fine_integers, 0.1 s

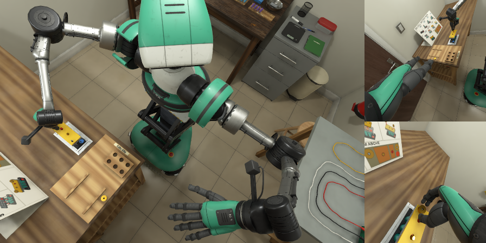R 488 -282 962, -3 1 -100, 13 -99 -1, 27, tips 14 26 125, 24 68 125, 7 68 125, -10 40 66, -21 39 59. L 342 388 1222, -17 -9 -98, -79 61 8, 49, tips 69 -87 87, 34 -146 93, 6 -157 98, -23 -147 95, -49 -123 82. Base. Camera 439 268 1798, -39 -15 -91, -62 77 14
48789,-28154,96176,-31224,-2012,383,2681,1436,2597,12465,2365,6765,12525,664,6789,12515,-1020,4019,6615,-2097,3920,5923,34220,38777,122235,13106,-26396,53,4890,6897,-8747,8670,3385,-14590,9342,569,-15683,9766,-2301,-14675,9509,-4899,-12347,8190,0,0,0

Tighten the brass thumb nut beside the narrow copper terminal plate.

48674,-28152,96144,-29795,-9361,229,2668,1452,2603,12467,2364,6724,12523,666,6793,12517,-1026,4048,6559,-2129,3917,5879,34222,38747,122247,13113,-26406,44,4939,6876,-8817,8683,3388,-14588,9345,508,-15686,9761,-2275,-14787,9309,-4817,-12398,8272,3,5,1
